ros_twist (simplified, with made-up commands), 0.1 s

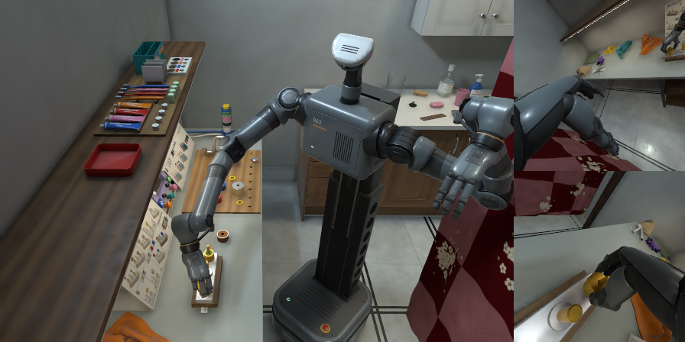R 670 -92 82, 0 0 -100, 40 92 -1, 36, tips 16 22 123, 26 75 125, 6 74 124, -13 40 63. L 267 441 545, 0 0 -100, -100 0 0, 96, tips 17 13 122, 29 -106 123, 6 -107 125, -18 -107 121. Base. Camera 1124 594 1158, -58 -56 -60, -69 72 0

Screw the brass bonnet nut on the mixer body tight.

right_twist: {linear: {x: -0.002, y: 0.011, z: -0.001}, angular: {x: 0.02, y: 0.04, z: -1.44}}
right_gripper: {position: 0.022}
right_thumb: {thumb_x: 0.000, thumb_y: 0.000, thumb_z: 0.000}
right_index: {index_x: 0.000, index_y: 0.000, index_z: 0.000}
right_middle: {middle_x: 0.000, middle_y: 0.000, middle_z: 0.000}
right_ring: {ring_x: 0.000, ring_y: 0.000, ring_z: 0.000}
left_twist: {linear: {x: 0.000, y: 0.000, z: 0.000}, angular: {x: 0.00, y: 0.00, z: 0.00}}
left_gripper: {position: 0.096}
left_thumb: {thumb_x: 0.000, thumb_y: 0.000, thumb_z: 0.000}
left_index: {index_x: 0.000, index_y: 0.000, index_z: 0.000}
left_middle: {middle_x: 0.000, middle_y: 0.000, middle_z: 0.000}
left_ring: {ring_x: 0.000, ring_y: 0.000, ring_z: 0.000}
cmd_vel: {linear: {x: 0.000, y: 0.000}, angular: {z: 0.00}}
